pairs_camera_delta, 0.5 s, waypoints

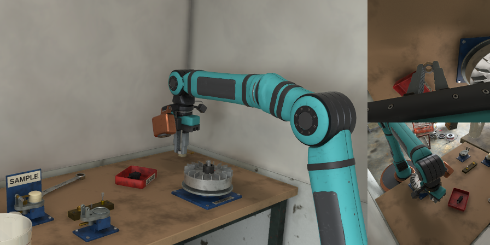R -11 89 1613, -6 97 23, 79 19 -58, 18. Camera 559, 5 -97 -23

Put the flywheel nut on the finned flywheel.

position x=+74 y=-11 z=-129 rotation rx=+2.3 ry=-48.7 rz=-11.7 grip=-18
